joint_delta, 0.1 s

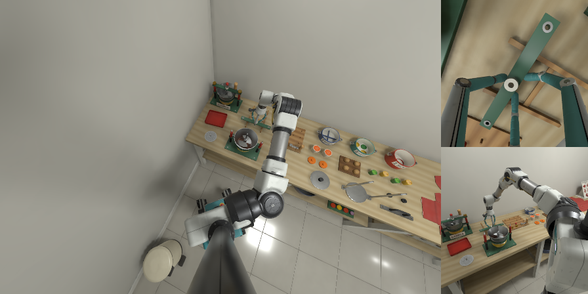R joints -65 147 -13 65 -1 44 -172, 598 -522 854, 1 0 -100, 73 -68 0, 36, tips 0 -22 201, 22 14 199, -22 14 199. Torso joints 390. Camera 50 -30 1892, 38 -12 -92, -32 -95 0

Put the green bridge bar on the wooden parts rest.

R512493507530468481528485t500514496i497491498m502491498
